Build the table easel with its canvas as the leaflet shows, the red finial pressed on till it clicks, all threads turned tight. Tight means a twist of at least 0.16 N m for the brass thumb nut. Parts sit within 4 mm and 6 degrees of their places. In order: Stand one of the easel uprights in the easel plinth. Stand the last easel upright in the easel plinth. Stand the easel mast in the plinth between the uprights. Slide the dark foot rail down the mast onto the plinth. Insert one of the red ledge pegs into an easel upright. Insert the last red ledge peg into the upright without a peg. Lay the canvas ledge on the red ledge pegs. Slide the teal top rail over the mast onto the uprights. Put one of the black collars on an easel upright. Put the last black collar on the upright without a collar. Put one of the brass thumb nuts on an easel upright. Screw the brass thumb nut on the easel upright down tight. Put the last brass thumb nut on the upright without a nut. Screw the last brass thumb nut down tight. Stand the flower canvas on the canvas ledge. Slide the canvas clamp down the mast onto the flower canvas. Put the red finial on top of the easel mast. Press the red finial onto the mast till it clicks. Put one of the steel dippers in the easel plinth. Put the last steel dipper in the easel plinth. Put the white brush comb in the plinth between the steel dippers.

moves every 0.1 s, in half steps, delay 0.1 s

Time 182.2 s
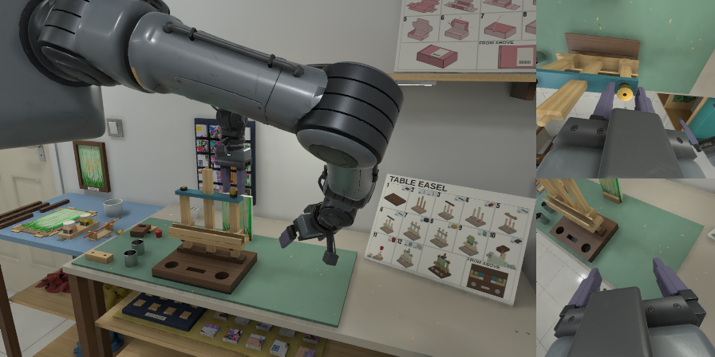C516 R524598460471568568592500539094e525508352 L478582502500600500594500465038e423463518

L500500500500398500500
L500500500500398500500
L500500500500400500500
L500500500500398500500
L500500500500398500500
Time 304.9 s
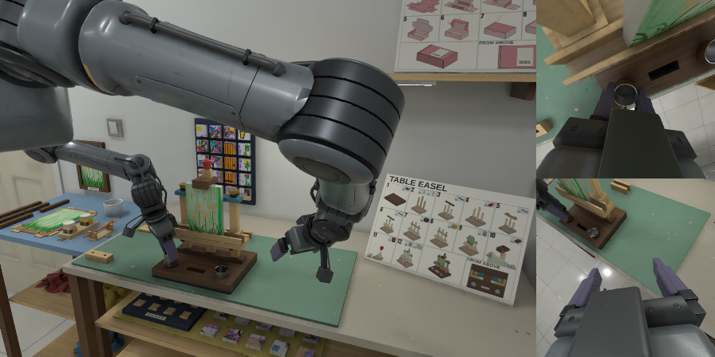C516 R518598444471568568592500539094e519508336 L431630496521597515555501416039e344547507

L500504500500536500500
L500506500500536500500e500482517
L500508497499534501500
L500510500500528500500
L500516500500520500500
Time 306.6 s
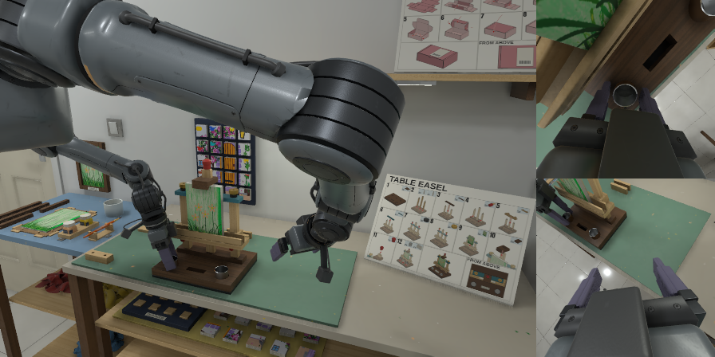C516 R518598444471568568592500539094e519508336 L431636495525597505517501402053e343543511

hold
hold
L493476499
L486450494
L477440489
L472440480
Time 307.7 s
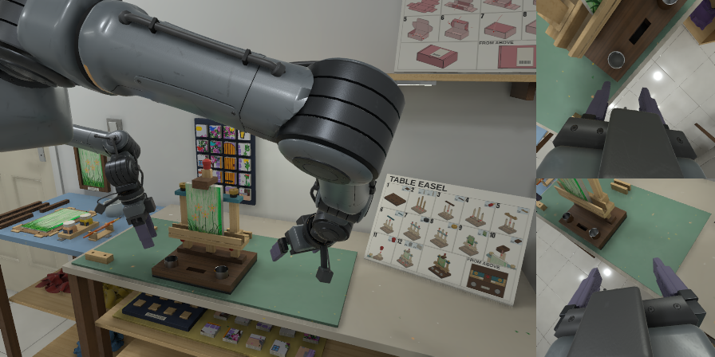C516 R518598444471568568592500539094e519508336 L418612485525597505517501402053e334535515

L466452466e504484513
L482474482e508488511
Le506496506
hold
hold
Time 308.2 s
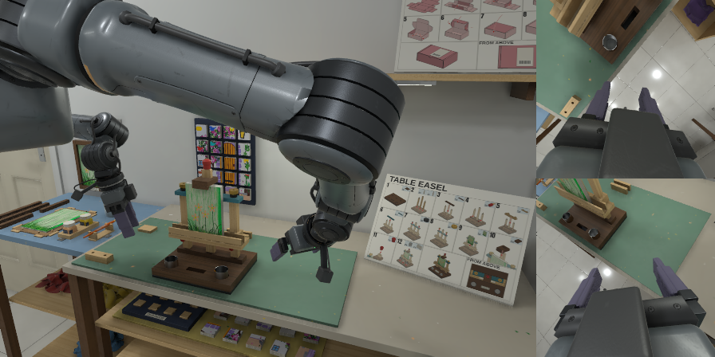C516 R518598444471568568592500539094e519508336 L411601478525597505517501402053e333531517

B501500501
B507499507
B518496519
B531494533
B543492545
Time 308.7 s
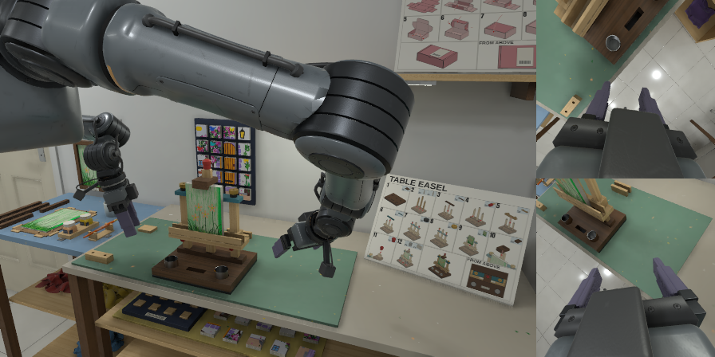C516 R520599452469568567591500542094e524508342 L412602481524597506521500402053e333531518

B552491554
B557490560
B560490563
B559490562
B555491558
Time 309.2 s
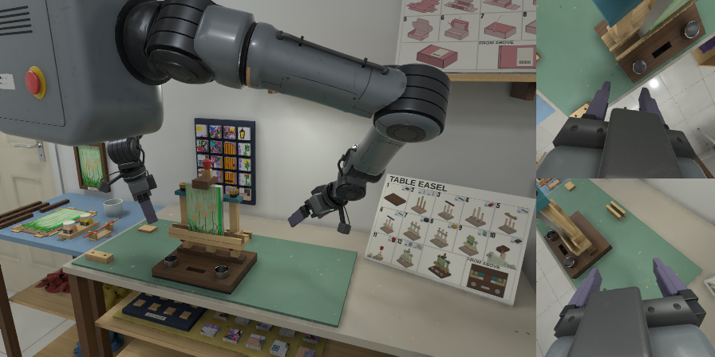C516 R530598499455568558579500561094e556508389 L418601503523597511542500409053e332531521

B548492551
B539493542
B528495530
B515497516
hold
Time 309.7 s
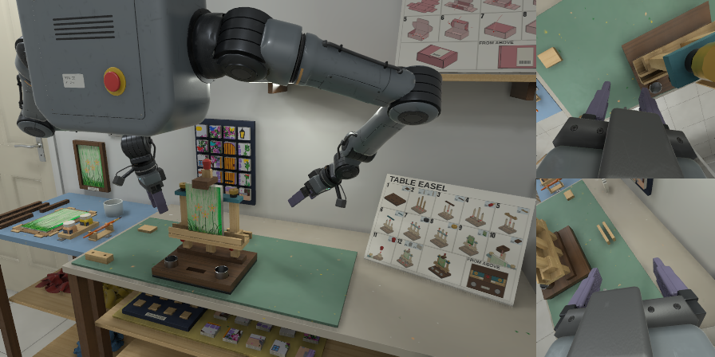C516 R530598534446568550568500573094e575508434 L418601520521597515556500417053e331531524

hold
hold
hold
hold
hold
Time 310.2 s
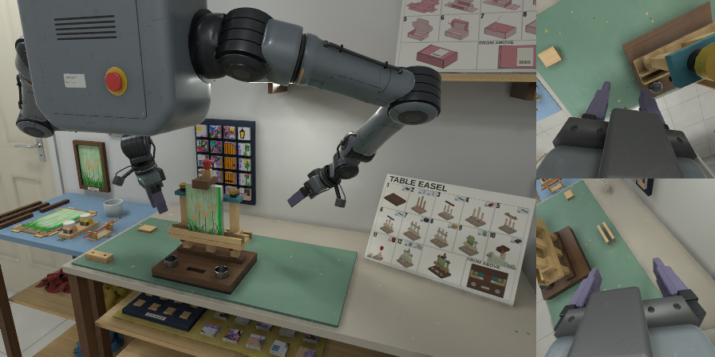C516 R530598534446568550568500573094e575508436 L418601520521597515557500418053e331531524

L501508527503496497529
L503518559507492493500
L501526583510488490500
L502530596513486487500
L504530603516486487500
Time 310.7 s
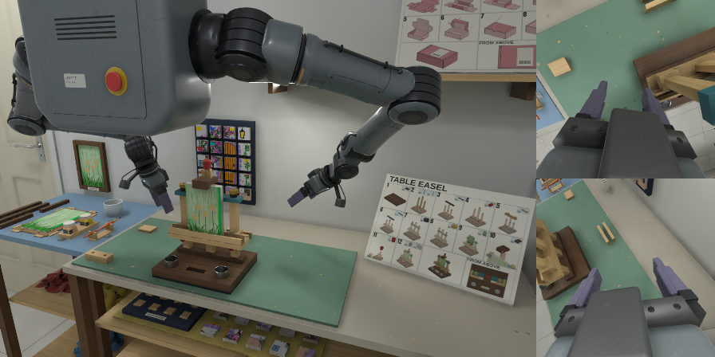C516 R530598534446568550568500573094e575508436 L419606534525595521562502422071e327529521

L502528605516486487500
L502528605514484486500
L502530602513484487500e504504501
L502530602513486487500e513508507
L504530603516486487500e517516506
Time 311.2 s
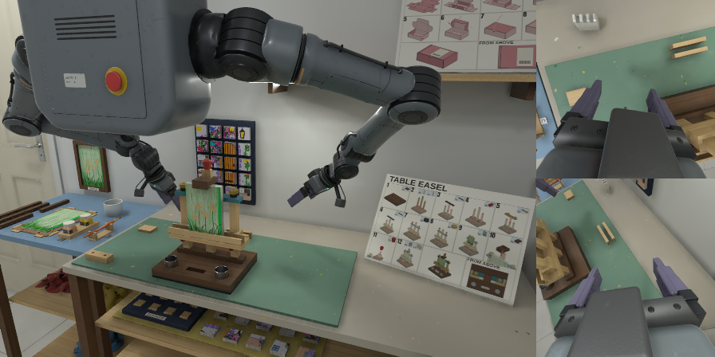C516 R530598534446568550568500573094e575508436 L420614562531588537573503432082e325529519

L504530603516486487500
L504528600514486486500
L502528602514484486500
L502528602514484489500
L504524592513488490500
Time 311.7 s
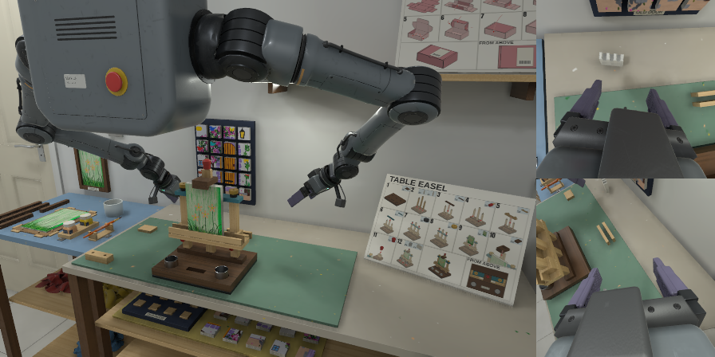C516 R530598534446568550568500573094e575508436 L420623590534578552582502443082e332536521

L502520576510490490500
L501516552507492493500e531512511
L501510533504494496500
L503506520503496497500
L500504511503498497500
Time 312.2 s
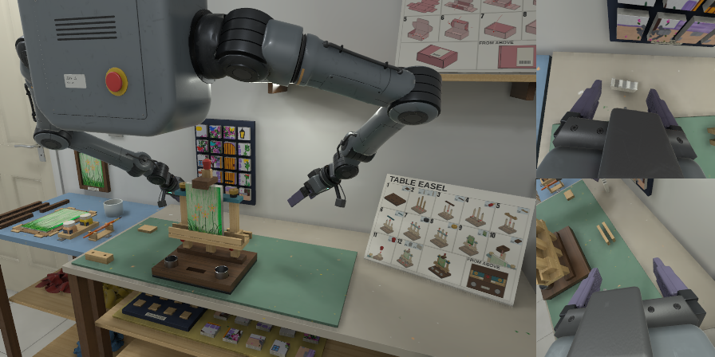C516 R530598534446568550568500573094e575508436 L421627607535572560587500450082e342540524

hold
hold
hold
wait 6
L508524509
L515546516
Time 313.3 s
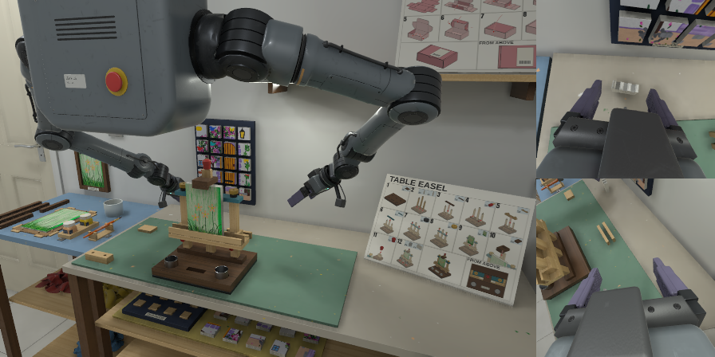C516 R530598534446568550568500573094e575508436 L421627607535571561587500450082e342541524

L518550516
L511542514
L504526510
hold
hold
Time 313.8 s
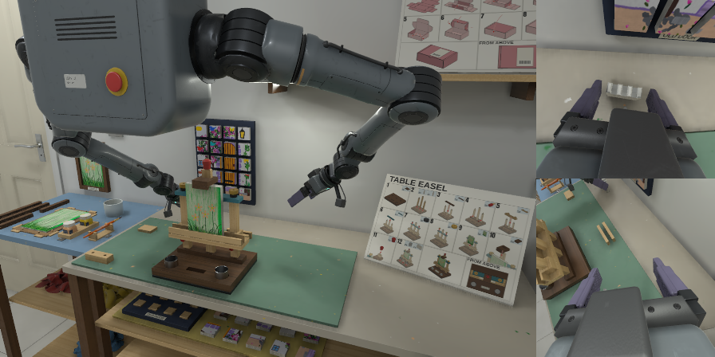C516 R530598534446568550568500573094e575508436 L424639611535571561587499450082e354546524

L499500499500500500460
L500500500500500500460
L500500500500500500460
hold
L500500500500500500460
L500500500500500500460
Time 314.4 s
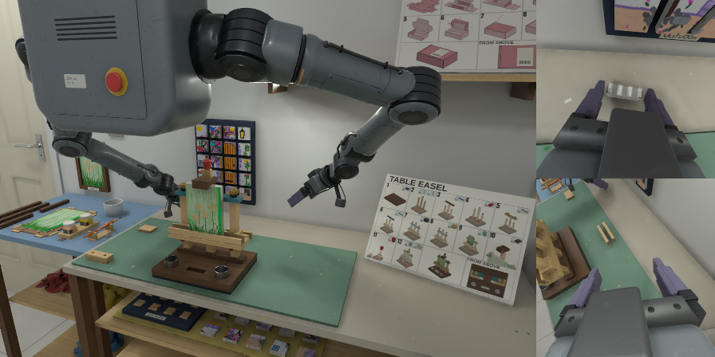C516 R530598534446568550568500573094e575508436 L424639611535571561587500450065e354546524

L500502500500500500490
L500500500500500500490
L500500500500500500490
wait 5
L499476496
L496454487
L483458463e442476490
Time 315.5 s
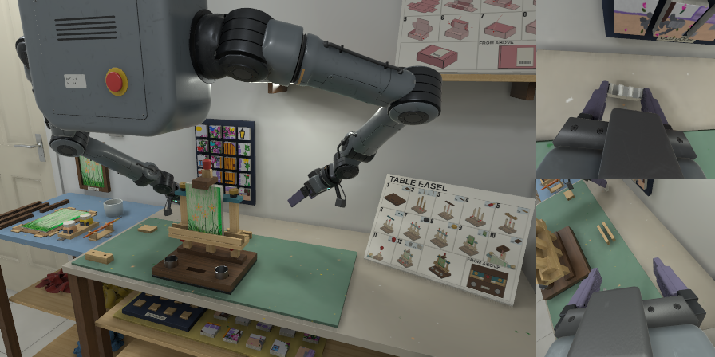C516 R530598534446568550568500573094e575508436 L424635610535571561587500451059e352546524

L475472435500498500500e432480477
L468482411e429484466
L465486402500498500500e429482460
L464488401500498500500e437480462
L465488402500498500500e441478463
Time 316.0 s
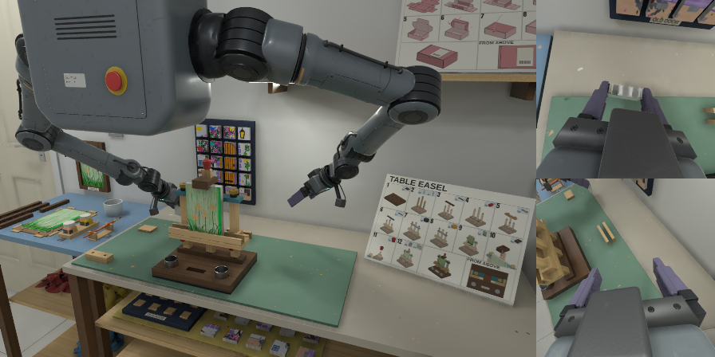C516 R530598534446568550568500573094e575508436 L416628589534571562588500452059e334540517

L465488402500496500500e448478464
L464488401e453478464
L464488401501498499500e456476464
L464486401501498499500e463480466
L464488401500496500500e468482467
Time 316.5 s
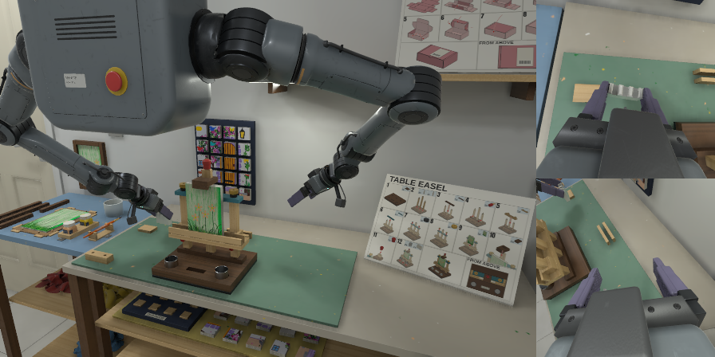C516 R530598534446568550568500573094e575508436 L405625561532571563589500454059e319533507

L464488401
L464488401501498501500
L467488401501496501500
L474486399501496499500
L486486398501496499500
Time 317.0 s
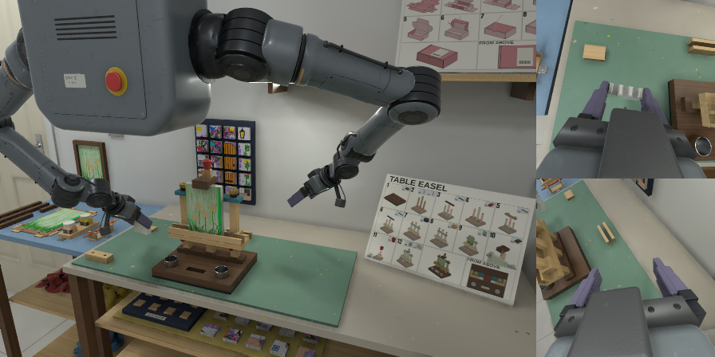C516 R530598534446568550568500573094e575508436 L395621533530571563590500457059e311530498

L512484401
L539484408500496500500
L565486424
L585488438500496500500e558580422
L595488451e568576398
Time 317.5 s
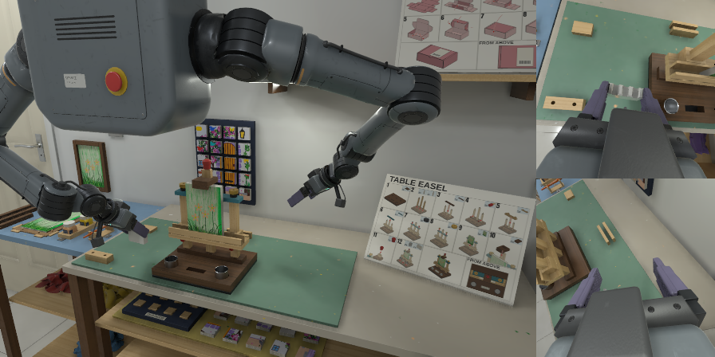C516 R530598534446568550568500573094e575508436 L404617509528571564592500460059e315541483

L598488457501498499500e575564380
L598488459501498499500e585550373
L599488461500498500500e597536373
L601488459500498500500e604520375
L596490461500496500500e607506386
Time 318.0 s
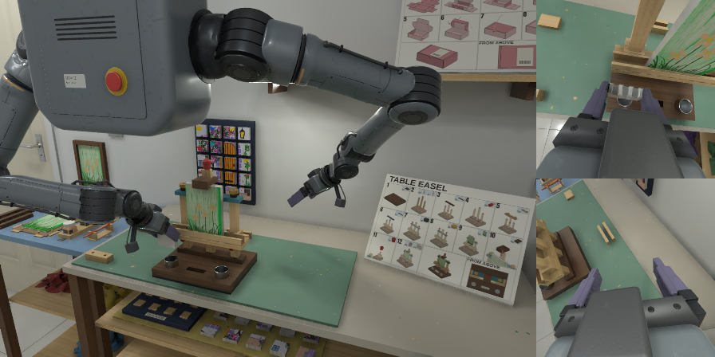C516 R530598534446568550568500573094e575508436 L431614497526571565593500463059e337557450

L591498464e599504421
L579512469501498499500e582508461
L548538480501498499500e551510492
L518560493
L501554499
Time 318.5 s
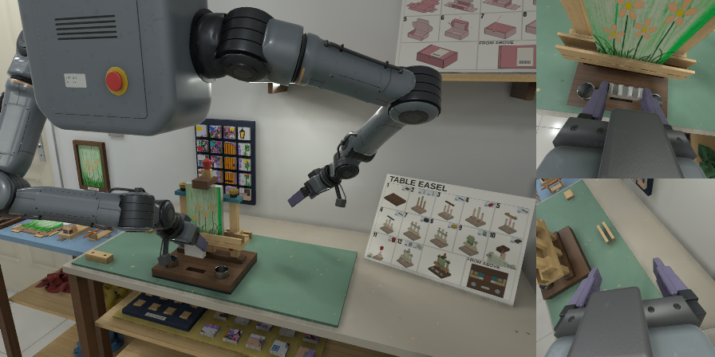C516 R530598534446568550568500573094e575508436 L451619488524571566594500466059e361559432

L500536500
L499522499
L500512500
L499506501
hold
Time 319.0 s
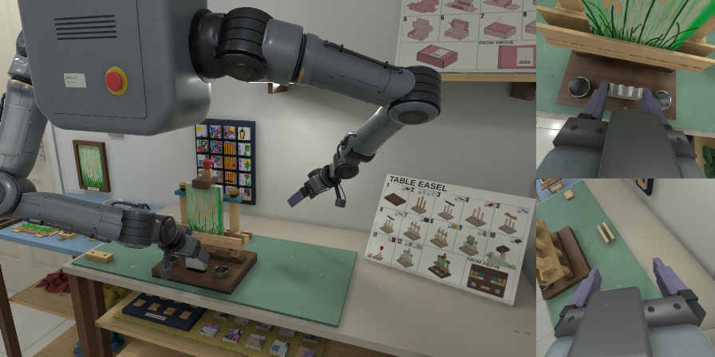C516 R530598534446568550568500573094e575508436 L451627488525571566594500465059e362561434

hold
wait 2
L497502500500498500500
L497506500
L497510500
L500510500
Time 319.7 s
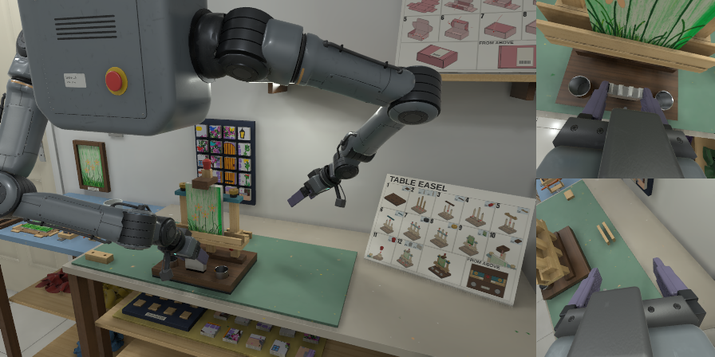C516 R530598534446568550568500573094e575508436 L450628489524571566594500466059e363561434

L500512500
L500514500
L500516500
L500518500
L500518500
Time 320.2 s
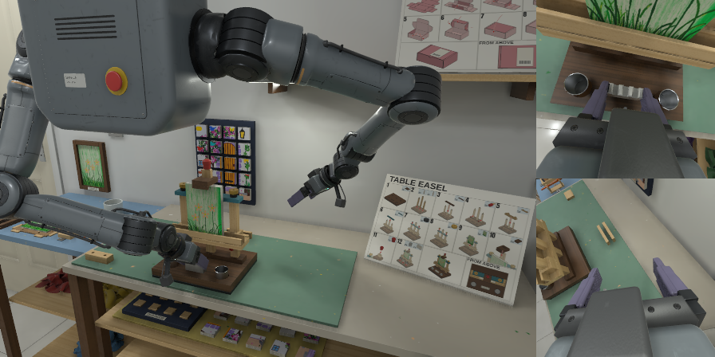C516 R530598534446568550568500573094e575508436 L450632489524571566594500466059e363561435

L500516500
L500508500
hold
L500502500499500501500
hold
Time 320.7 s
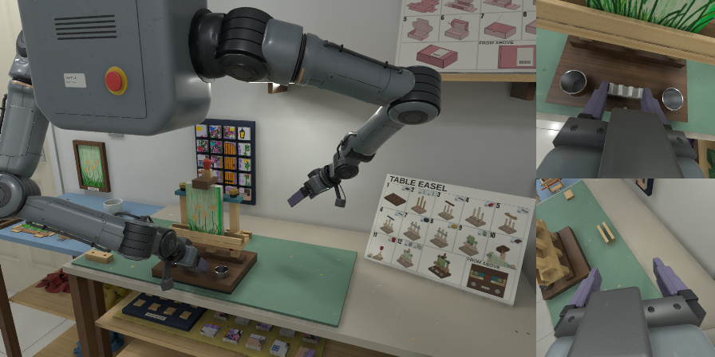C516 R530598534446568550568500573094e575508436 L450634489524571567594500466059e364561435

hold
L499502499500500500514
hold
L500500500
hold
L500500500
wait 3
L494486486
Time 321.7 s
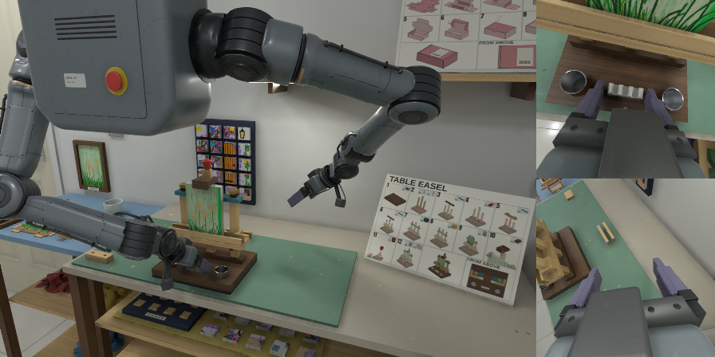C516 R530598534446568550568500573094e575508436 L450634489524571566594500466073e364562435

L490470470500500500520
L485464459
L483462455e480484477
L480460449e480482474
L479456439e479466453
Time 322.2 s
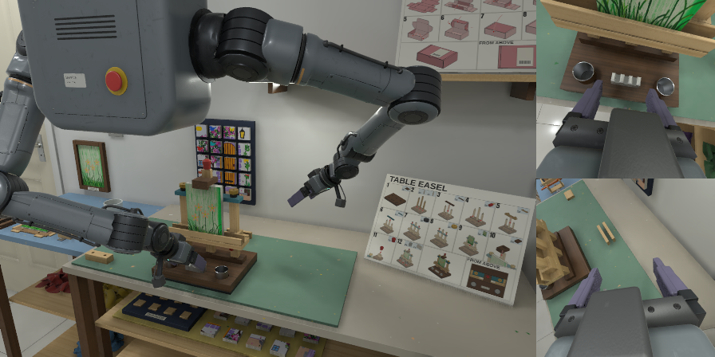C516 R530598534446568550568500573094e575508436 L447627480524571566594500466086e360558430

L476454431e479454439
L473456431
L478464443
L483472457
L492484477
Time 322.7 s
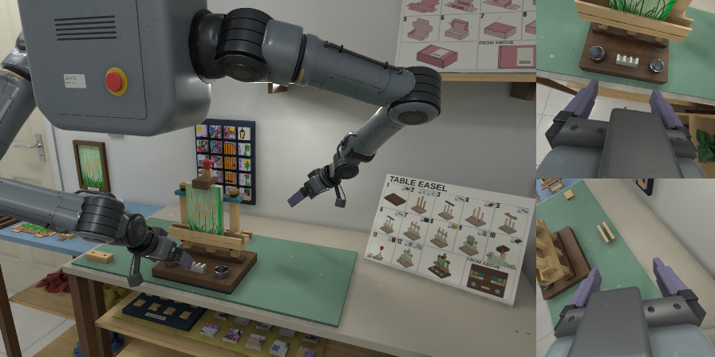C516 R530598534446568550568500573094e575508436 L441615463524571566594500466093e353548418

hold
L500500500
hold
hold
hold
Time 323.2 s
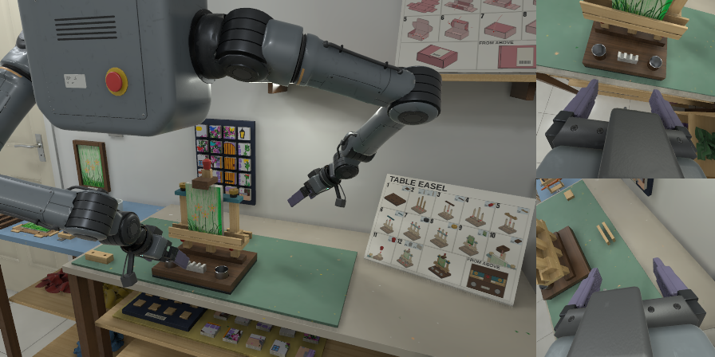C516 R530598534446568550568500573094e575508436 L439613460524571566594500466093e352546417

hold
hold
hold
hold
hold
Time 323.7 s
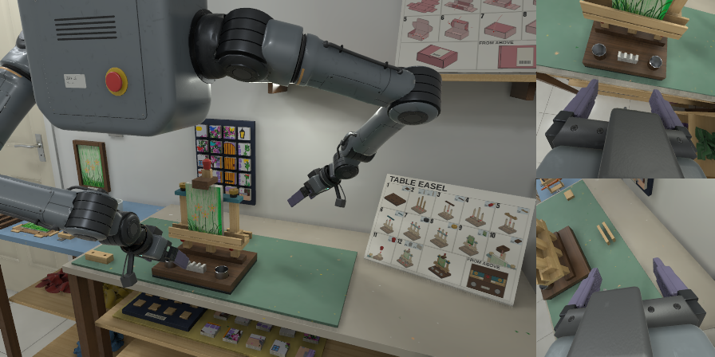C516 R530598534446568550568500573094e575508436 L439613460524571566594500466093e352546417

hold
hold
hold
hold
hold
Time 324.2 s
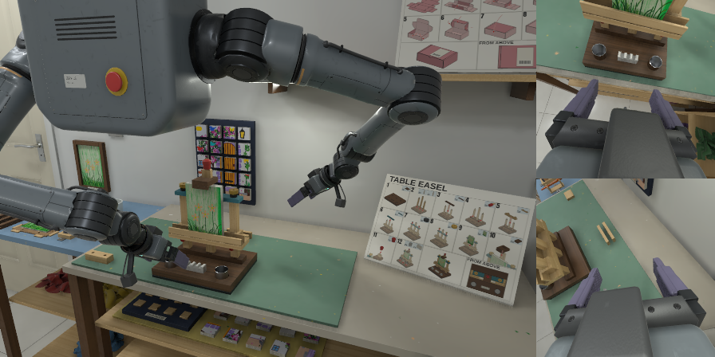C516 R530598534446568550568500573094e575508436 L439613460524571566594500466093e352546417

done
